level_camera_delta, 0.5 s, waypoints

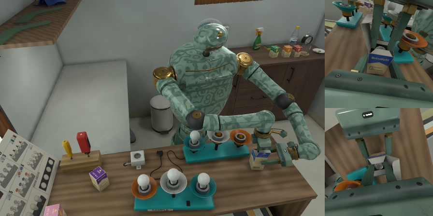R 453 844 723, 15 99 -2, -7 -1 -100, 29. L 471 885 722, -92 37 13, 14 0 99, 55. Base. Camera 949, -2 61 79, 100 3 0

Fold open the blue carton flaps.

R502497499500500493499 L500500500500500500497 B500500500
